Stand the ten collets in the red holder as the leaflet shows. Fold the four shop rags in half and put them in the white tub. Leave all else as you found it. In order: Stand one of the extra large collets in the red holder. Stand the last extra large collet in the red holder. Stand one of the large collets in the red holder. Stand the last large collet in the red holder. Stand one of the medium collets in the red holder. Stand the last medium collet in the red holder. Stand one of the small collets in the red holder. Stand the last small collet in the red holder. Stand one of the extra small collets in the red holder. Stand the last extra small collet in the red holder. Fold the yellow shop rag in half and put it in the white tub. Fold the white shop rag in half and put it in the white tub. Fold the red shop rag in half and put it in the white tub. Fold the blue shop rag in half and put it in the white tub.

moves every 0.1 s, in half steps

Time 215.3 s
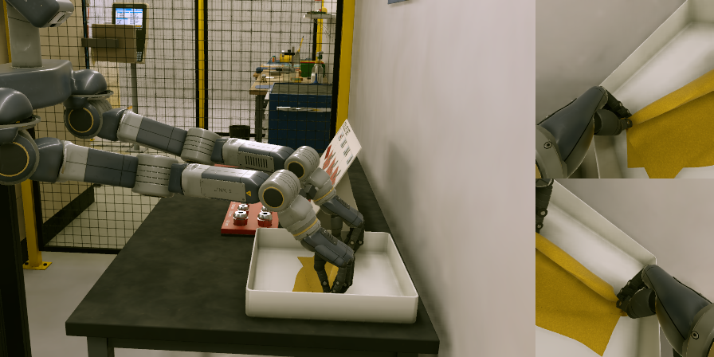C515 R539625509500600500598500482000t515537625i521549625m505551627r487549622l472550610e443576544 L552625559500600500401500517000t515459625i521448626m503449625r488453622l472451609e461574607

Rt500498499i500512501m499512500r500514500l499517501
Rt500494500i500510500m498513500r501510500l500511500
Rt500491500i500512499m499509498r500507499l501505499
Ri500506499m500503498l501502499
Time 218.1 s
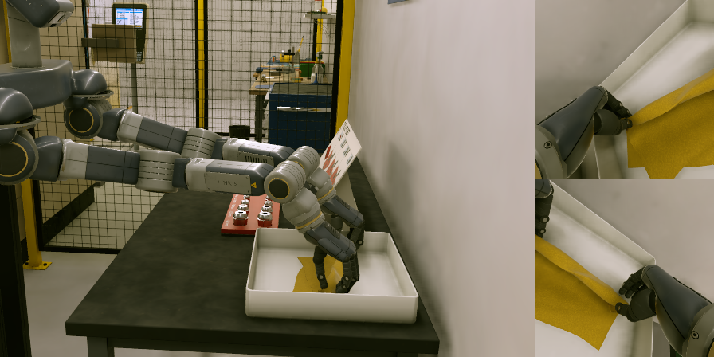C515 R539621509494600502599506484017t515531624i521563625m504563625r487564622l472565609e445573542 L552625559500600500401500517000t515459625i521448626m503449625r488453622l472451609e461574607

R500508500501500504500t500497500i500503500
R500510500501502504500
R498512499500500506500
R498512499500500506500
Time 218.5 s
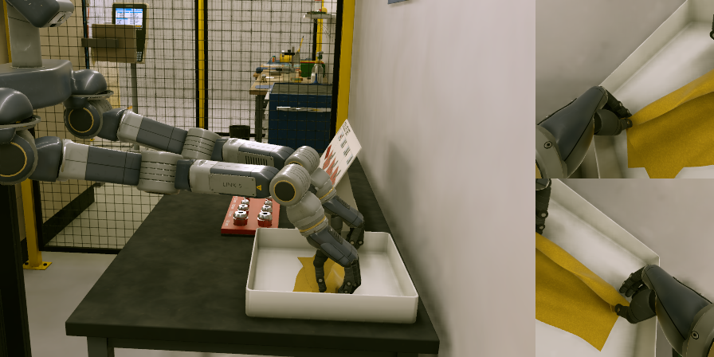C515 R539624509490599502598511484022t515528625i521565626m504565625r487566622l472568609e446573540 L552625559500600500401500517000t515459625i521448626m503449625r488453622l472451609e461574607

R500510500500500506500
R500508500
R498506499501500502500
R498506499501500502500
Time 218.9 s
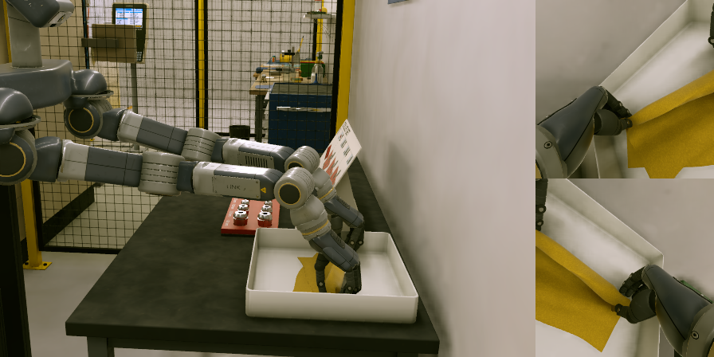C515 R539626509487599503598514484022t515528625i521565626m504565625r487566622l472568609e447573537 L552625559500600500401500517000t515459625i521448626m503449625r488453622l472451609e461574607

R498502499499500502500
hold
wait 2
Rt500507500i500494500m500495500r500495500l500494500
hold
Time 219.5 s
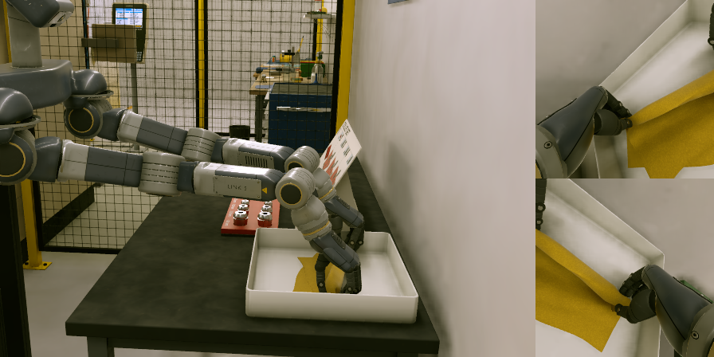C515 R539626509486599502598514484022t515528625i521565626m504565625r487565622l472568609e447573537 L552625559500600500401500517000t515459625i521448626m503449625r488453622l472451609e461574607

Ri500494500m500495500r500495500l500494500
Rt500506500i500494500m500495500r500495500l501494500
Rt500506500i500494500m500495500r500495500l501494500
Rt500507499i500493499m500494499r500495500l500494500
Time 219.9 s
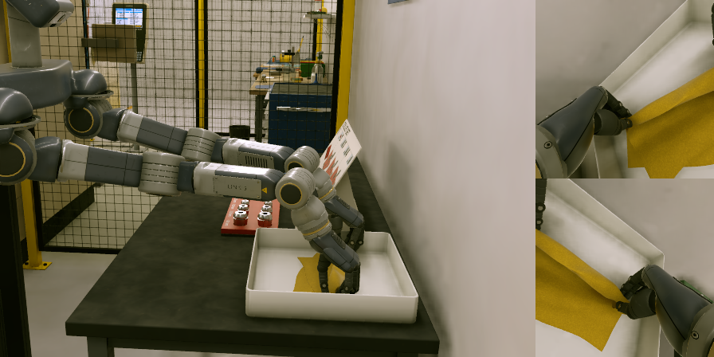C515 R539626509486599502598514484010t515534626i521557626m504559626r487558622l473558610e447573537 L552625559500600500401500517000t515459625i521448626m503449625r488453622l472451609e461574607

Rt500504499i500492499m500493499r500495500l500494500
Ri500492499r500495500l500494500
Ri500492498m500494500r500494500l500494500
Ri500496499m501494500r500494500
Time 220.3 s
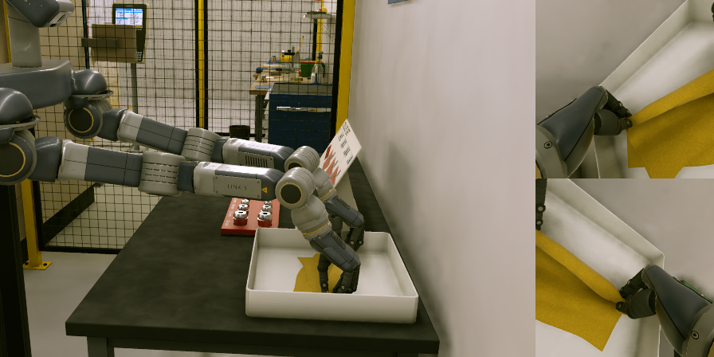C515 R539626509486599502598514484006t514533626i521554627m503554626r487552622l472552610e448573537 L552625559500600500401500517000t515459625i521448626m503449625r488453622l472451609e461574607

Rm501494499
Rt502514496i499493498m501497498
Rt504529490i498485494m500494496
Rt506541481i497478490m501490494
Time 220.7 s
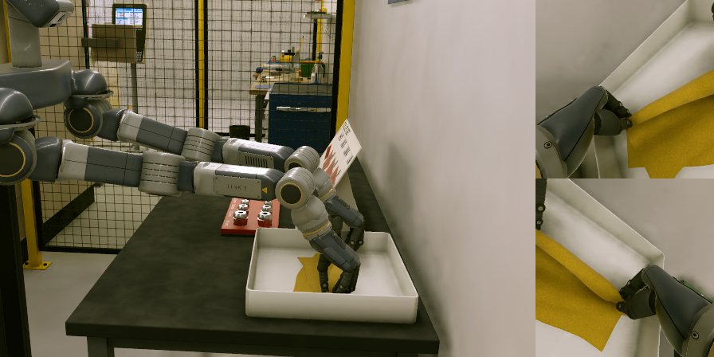C515 R539626509486599502598514484001t513535625i521551626m504552626r487547622l472549610e448573537 L552625559500600500401500517000t515459625i521448626m503449625r488453622l472451609e461574607

Rt507542478i497476488m501488493
hold
hold
hold
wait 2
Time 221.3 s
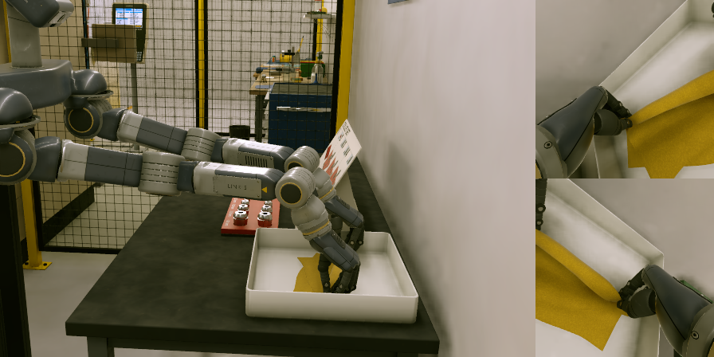C515 R539626509486599502598514484000t514537625i522550625m507553626r487547622l472549610e448573537 L552625559500600500401500517000t515459625i521448626m503449625r488453622l472451609e461574607

R496494499 L496492501
R496486499 L494484500
R494476500501498498500 L489474501
R492468500499498496500 L485466500501498498500
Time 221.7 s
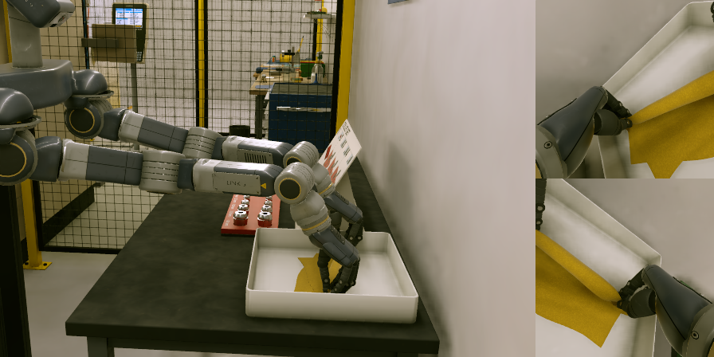C515 R539622509487599502598514484000t514537625i522550625m507553626r487547622l472549610e447572538 L551621559500600500401500517000t515459625i521448626m503449625r488453622l472451609e461574609

R490466499 L484464500
R487466501501498498500e500482508 L482464499
R486468498501498498500 L480466499500498500500
R486468498499498498500 L479468500
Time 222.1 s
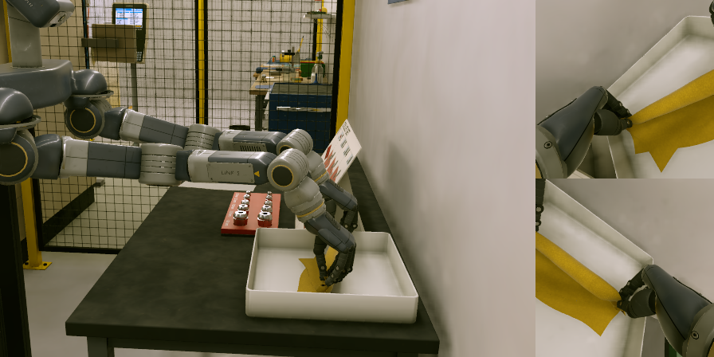C515 R536615508489599502598511485000t514537625i522550625m507553626r487547622l472549610e446569541 L547614559500600500401500515000t515459625i521448626m503449625r488453622l472451609e461573613

R485468500499498498500 L479470500
R484468500 L477470500498498499500
R482470499501500498500 L475470501
R481470501501498498500 L475470501501498498500
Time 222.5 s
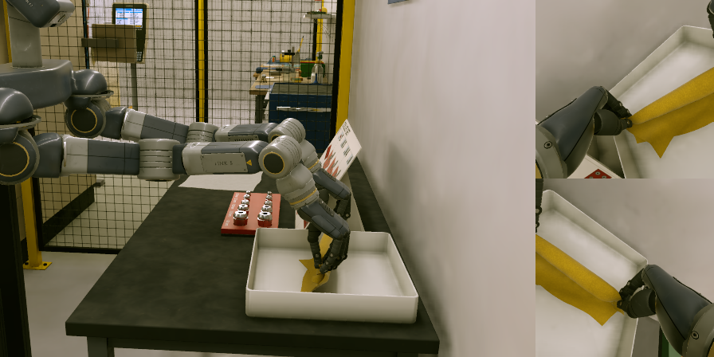C515 R533609509490600502599510486000t514537625i522550625m507553626r487547622l472549610e445567544 L543608559501600500401501514000t515459625i521448626m503449625r488453622l472451609e461572617

R482470499501498498500 L475470499
R480472499499498498500 L475472499
R480472499499498498500 L475472499e501486513
R482470499501498498500 L475472499500498500500
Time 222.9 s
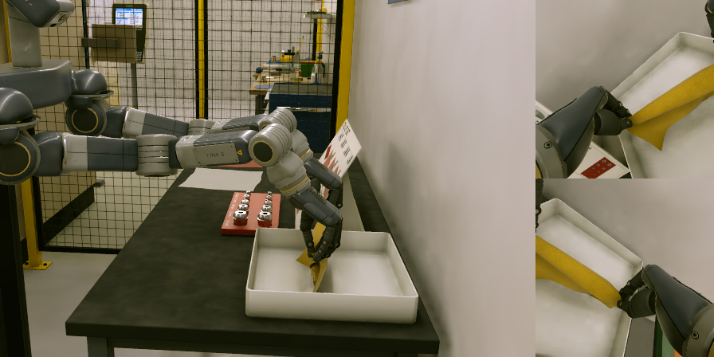C515 R530603509492600501599508488000t514537625i522550625m507553626r487547622l472549610e443566547 L538602559502600500401502513000t515459625i521448626m503449625r488453622l472451609e461571621

R482470499501498498500e495484509 L475470499
R480472497e495484509 L475470501500498500500
R480472499501500498500e493488511 L475472501
R479470500501498498500 L475472499
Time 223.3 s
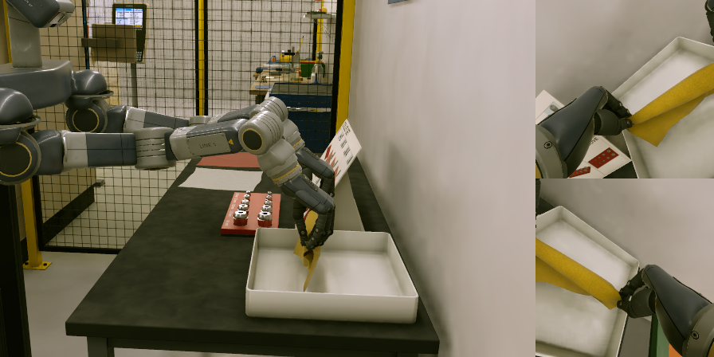C515 R526597508494600501599506488000t514537625i522550626m507553626r487547622l472549610e441562550 L533596559502600500401502512000t515459625i521448626m503449625r488453622l472451609e461569623

R477472500499498498500 L473472499501498498500
R478474498499498498500 L471474500
R475476499501498498500 L471478500500498500500
R473476499 L469480500
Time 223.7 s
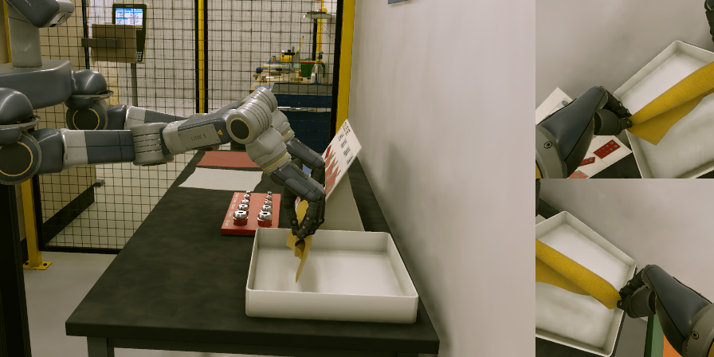C515 R521591508496600501599504490000t514537625i522550626m507553626r487547622l472549610e439561553 L527591559503600500401503511000t515459625i521448626m503449625r488453622l472451609e460567625

R473480501501500498500 L467480499500498500500
R471482500499498498500 L466482501
R469484500499498498500 L466484503
R467484499501498498500e488494513 L465488501500498500500
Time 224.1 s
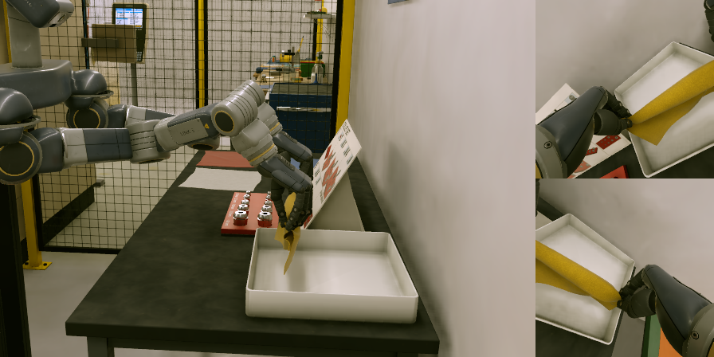C515 R515587508498600500600502491000t514537625i522550626m507553626r487547622l472549610e436560556 L520587559503600500401503510000t515459625i521448626m503449625r488453622l472451609e460567627

R467486499501498498500e488492513 L463488500
R466488501501498498500e487496515 L465490501e497498512
R466490501501500498500e485498517 L464490503501498498500e497496512
R466492501499500498500 L463490500e497498510
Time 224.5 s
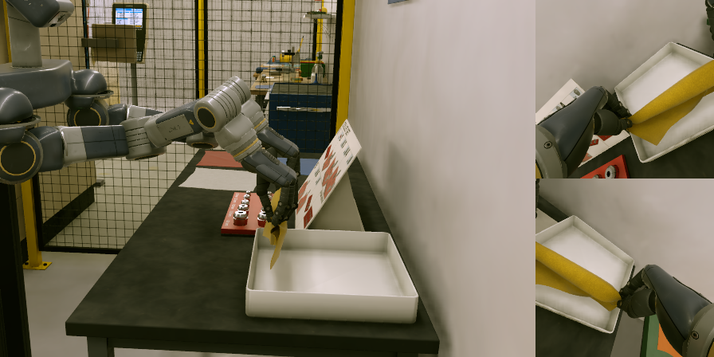C515 R508585509500600500600500492000t514537625i522550626m507553626r487547622l472549610e433559560 L512585560504600500400504508000t515459625i521448626m503449625r488453622l472451609e459567630

R466494501499498498500 L463492500e498500506
R465494499501498498500 L463494500500498500500e498502506
R465494501501498498500 L463496500
R465496501501498498500 L463496500
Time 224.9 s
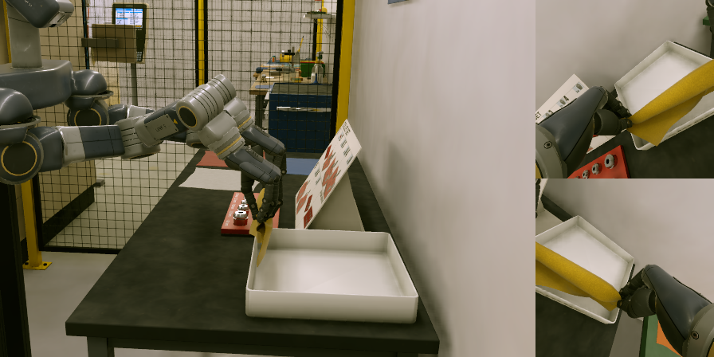C515 R502584509502600500600499493000t514537625i522550626m507553626r487547622l472549610e429559563 L505584560505600500400505507000t515459625i521448626m503449625r488453622l472451609e459567631

R466498501501498498500 L463498500500498500500
R466500501 L462500502
R465500501499498498500 L462500502
R465502501 L463500500500498500500
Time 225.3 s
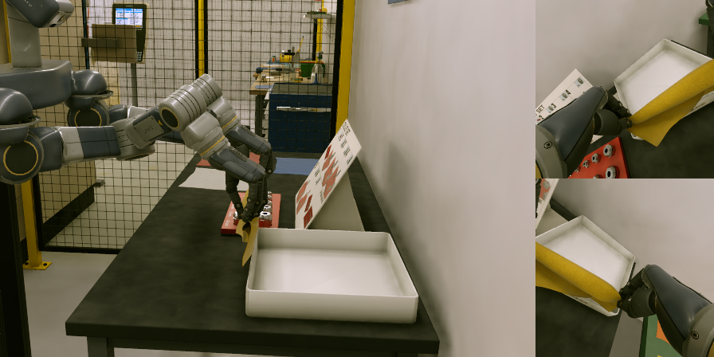C515 R495584509503600500600497494000t514537625i522550626m507553626r487547622l472549610e426561566 L498584560505600500400505506000t515459625i521448626m503449625r488453622l472451609e458569632

R469502500501498498500e487500509 L465502501
R471500498e487498509 L469502500e499498504
R477500500e490500508 L477500500e500490508
R484500500498500499500 L484500500e500488508
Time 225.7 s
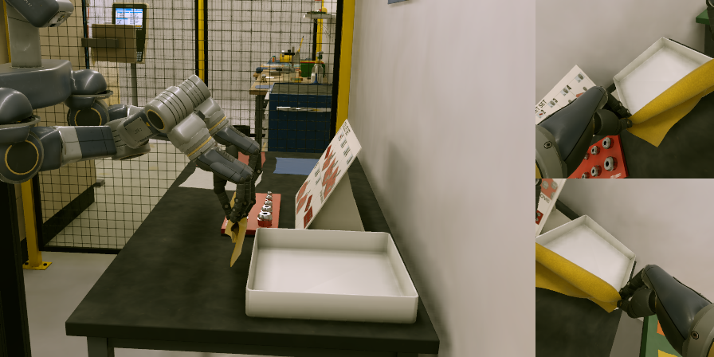C515 R489585510504600500600496495000t514537625i522550626m507553626r487547622l472549610e422561568 L491585561505600500400505505000t515459625i521448626m503449625r488453622l472451609e458568633

R490500499 L490500499e499492502
hold
hold
hold
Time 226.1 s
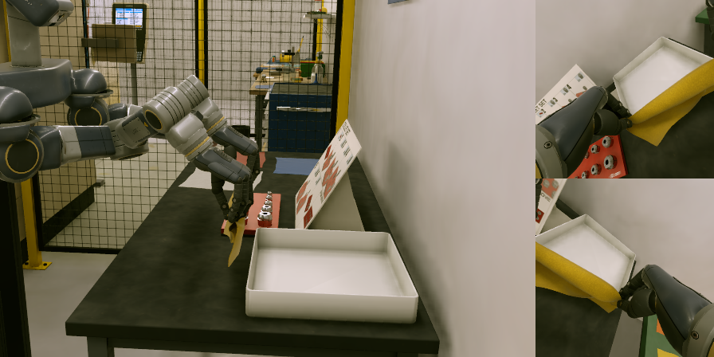C515 R488585510505600499600495495000t514537625i522550626m507553626r487547622l472549610e421561569 L490585561505600500400505505000t515459625i521448626m503449625r488453622l472451609e458567633

L498498499501500498500
hold
hold
R498498499501500498500
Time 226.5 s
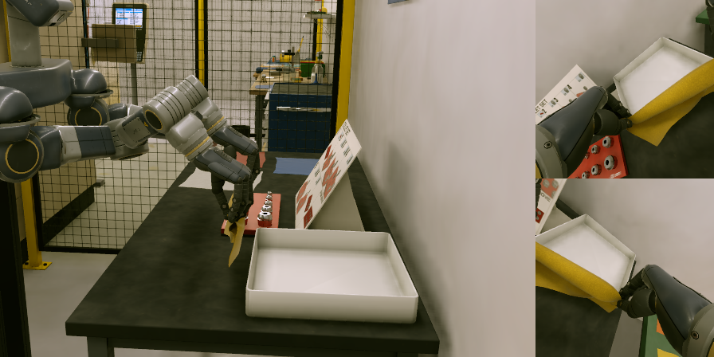C515 R488585510505600499600495495000t514537625i522550626m507553626r487547622l472549610e421561569 L490585561505600500400505505000t515459625i521448626m503449625r488453622l472451609e458567634

hold
hold
R494502498501500498500 L494502498
R490506499501500496500 L490504499499500498500
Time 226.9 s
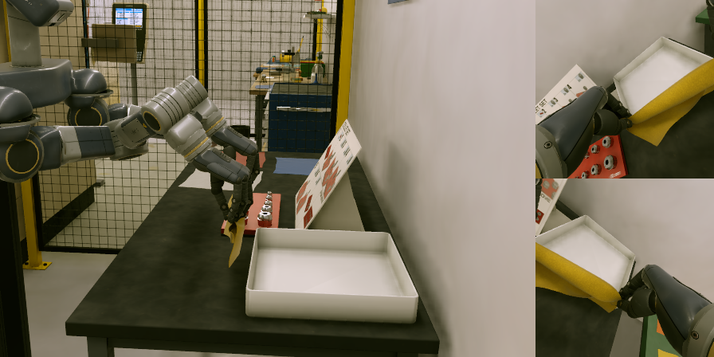C515 R488585510506600500600494495000t514537625i522550626m507553626r487547622l472549610e421561569 L490585561506600500400506505000t515459625i521448626m503449625r488453622l472451609e458567634

R487510501502500494500 L486508498500500494500
R485512500500500494500 L484510500500498492500
R484512500500498494500 L484512500500498494500
R482512499500498492500 L484512500500500494500
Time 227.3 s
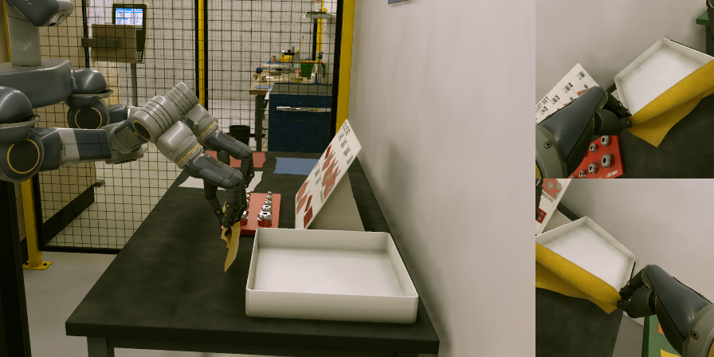C515 R485588510511599500599489496000t514537625i522550626m507553626r487547622l472549610e418564570 L487588561511599499401511505000t515459625i521448626m503449625r488453622l472451609e457569634

R482512499500500492500 L484512500500500492500
R484512500500500494500 L482512499500500492500
R484512500500500492500 L482512499500500494500
R484514500500500492500 L484512500500500494500
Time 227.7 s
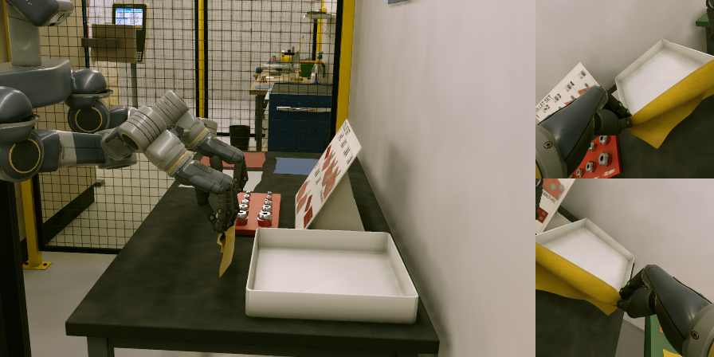C515 R482591510517599500598483495000t514537625i522550626m507553626r487547622l472549610e414568572 L484590561516599499401516505000t515459625i521448626m503449625r488453622l472451609e457572635

R484512500500500494500 L485512500500500494500
R485510500500500494500 L486510498500500494500
R488508499 L488508499499500496500
R490504497501500498500 L492506500
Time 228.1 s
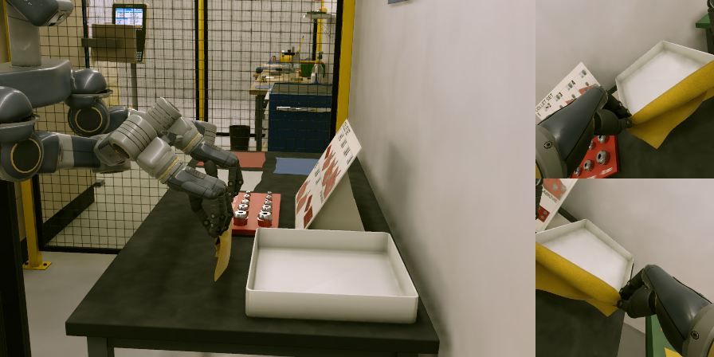C515 R479593510521598500598479495000t514537625i522550626m507553626r487547622l472549610e411571573 L482593561520598499402520505000t515459625i521448626m503449625r488453622l472451609e456574636

R496502499501500498500 L494502498501500498500
R498500499
hold
hold
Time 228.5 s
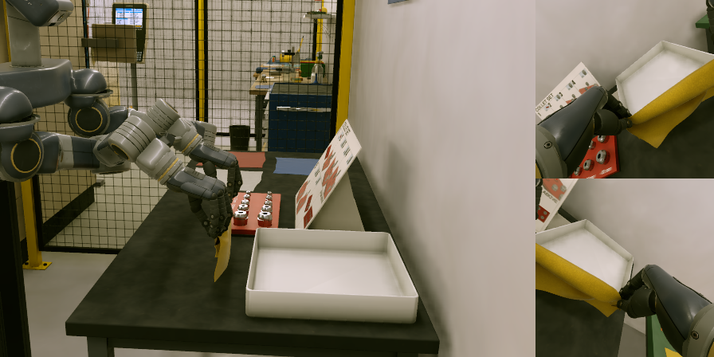C515 R479593510521598500598479495000t514537625i522550626m507553626r487547622l472549610e410572573 L481593561521598499402521505000t515459625i521448626m503449625r488453622l472451609e456574636

hold
hold
hold
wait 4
L500500500
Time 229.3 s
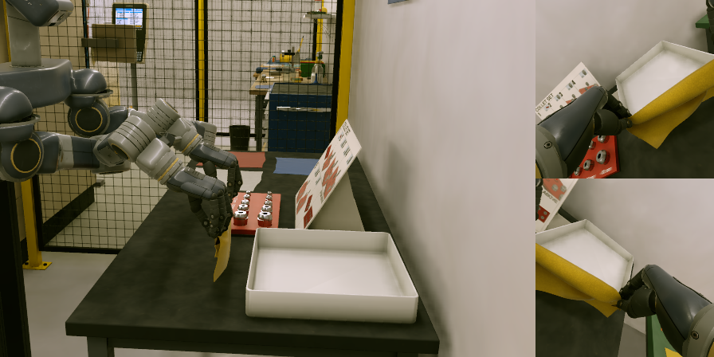C515 R479593510521598500598479495000t514537625i522550626m507553626r487547622l472549610e410572573 L482593561521598499402521505000t515459625i521448626m503449625r488453622l472451609e456574636

R501500498 L502500499 B499500500
R504500499 L504500499e501494504 B497500500
R507500498 L507498498 B495500500
R509498498e509494496 L509496498 B494500500
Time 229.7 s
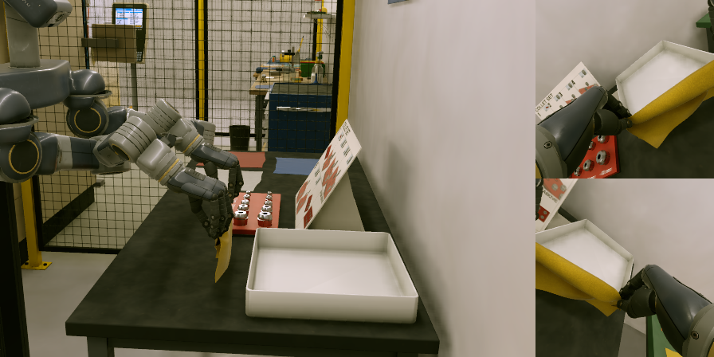C515 R479593510521598500598479495000t514537625i522550626m507553626r487547622l472549610e410572572 L482593561521598499402521505000t515459625i521448626m503449625r488453622l472451609e455573636

R513496499e509492498 L511498497 B492500500
R515498498e512496495 L515500498 B491500500
R518500497e512500495 L517498498 B490500500
R521500498e514498494 L521498498 B489500500
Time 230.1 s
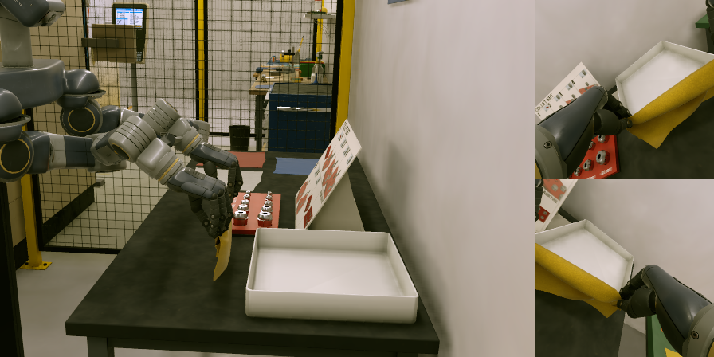C515 R480593510521598500598479495000t514537625i522550626m507553626r487547622l472549610e408571572 L482593561521598499402521505000t515459625i521448626m503449625r488453622l472451609e451573637

R524500496 L523500498 B487500500
R524498496 L523498498 B486500500
R525496499 L526496497 B486500500
R528498497 L528498497 B485500500
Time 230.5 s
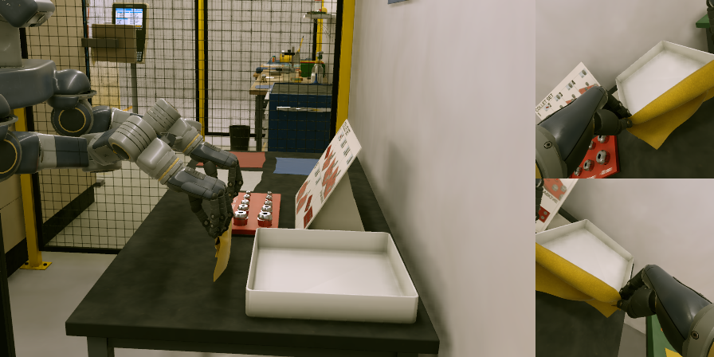C515 R480593510521598500598479495000t514537625i522550626m507553626r487547622l472549610e406570571 L482593561521598499402521505000t515459625i521448626m503449625r488453622l472451609e445573637

R530500496 L530500496 B484500500
R530500498 L530500496 B484500500
R530498498 L530498498e502490501 B484500500
R530498496 L530498498 B484500500
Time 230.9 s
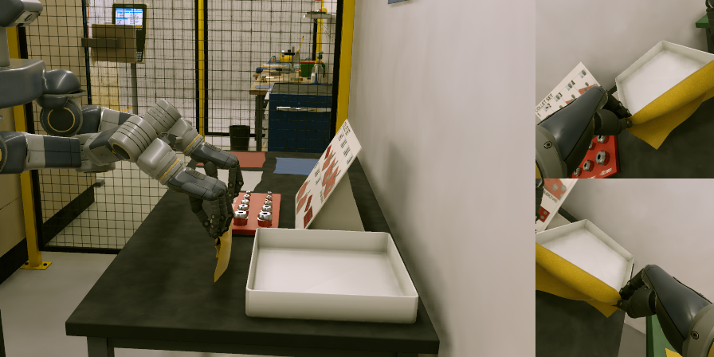C515 R480593510521598500598479495000t514537625i522550626m507553626r487547622l472549610e403570569 L482593561521598499402521505000t515459625i521448626m503449625r488453622l472451609e438572637

R530498496e517490492 L530498498 B484500500
R530498498 L530498496 B484500500
R528498497 L530498498 B484500500
R528500497 L528500497 B485500501
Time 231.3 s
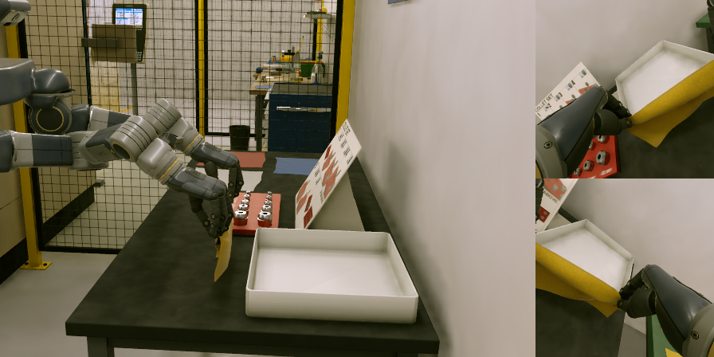C515 R480593510521598500598479495000t514537625i522550626m507553626r487547622l472549610e399569567 L482593561520598499402520505000t515459625i521448626m503449625r488453622l472451609e432571637

R528500497 L526498497 B485500501
R526500497 L526498497 B486500500
R522498496 L523498498 B487500500
R521498498 L521498498 B488500500
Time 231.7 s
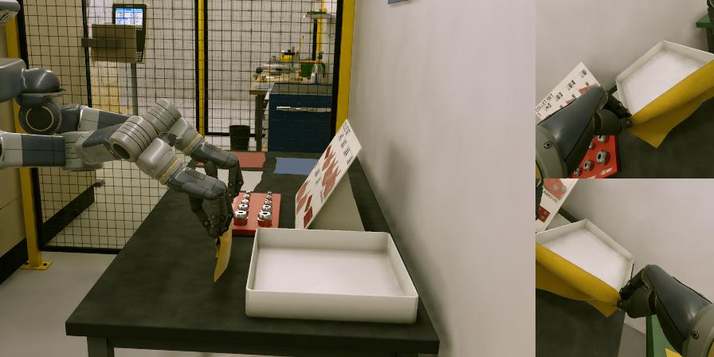C515 R480593510521598500598479496000t514537625i522550626m507553626r487547622l472549610e396569565 L482593561520598499402520504000t515459625i521448626m503449625r488453622l472451609e426571636

R519498499 L519500499 B489500500
R515498498 L515498498 B491500500
R513498497 L513498497 B492500500
R511500497 L511500497 B494500500
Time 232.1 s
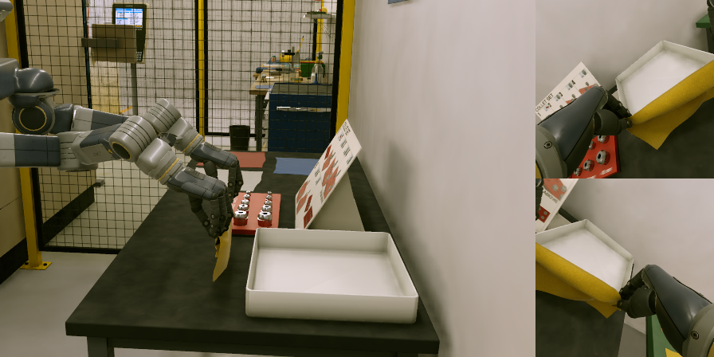C515 R480593510521598500598479496000t514537625i522550626m507553626r487547622l472549610e394569564 L482593561521598499402521504000t515459625i521448626m503449625r488453622l472451609e422571635

R509500498 L509500498 B495500500
R506498500 B496500500
Re502496499 L502498501
hold
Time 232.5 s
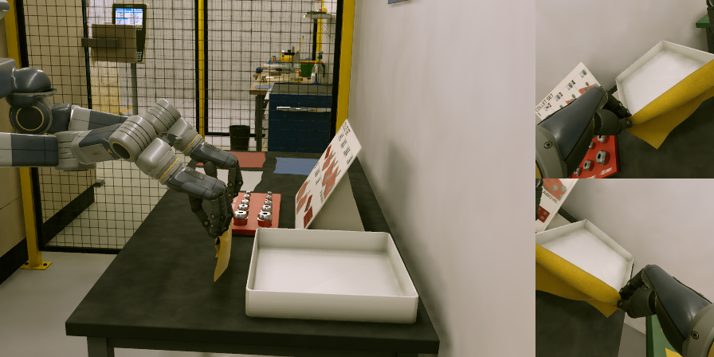C515 R479593510521598500598479495000t514537625i522550626m507553626r487547622l472549610e393568563 L482593561521598499402521505000t515459625i521448626m503449625r488453622l472451609e421571635

hold
hold
hold
hold
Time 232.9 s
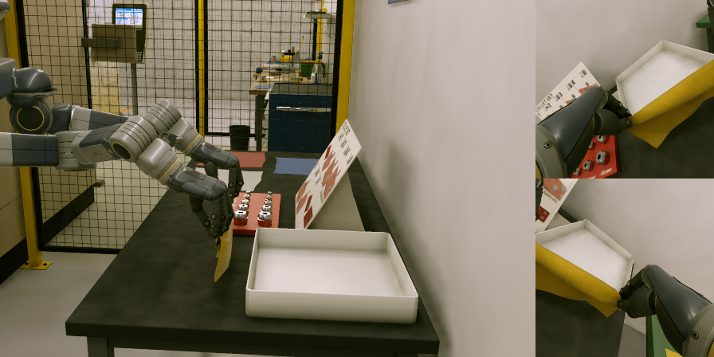C515 R480593510521598500598479495000t514537625i522550626m507553626r487547622l472549610e393568563 L482593561521598499402521505000t515459625i521448626m503449625r488453622l472451609e421570635

hold
hold
R502502499501500504500 L502500499501500504500
R505508497500500508500 L507504498500500508500
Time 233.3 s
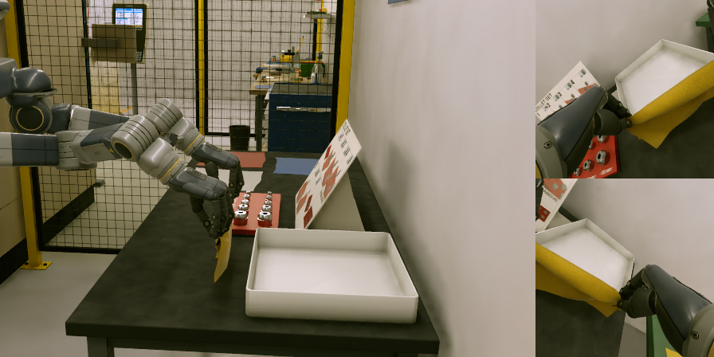C515 R480594510519598500598481495000t514537625i522550626m507553626r487547622l472549610e394568563 L483593561518598499402518505000t515459625i521448626m503449625r488453622l472451609e421570634

R509512498501500511500 L511506497501500511500
R513514497500500515500 L515508498500500515500
R515516498500500516500 L515508498500500516500
R513516497500500516500 L515508500502500517500
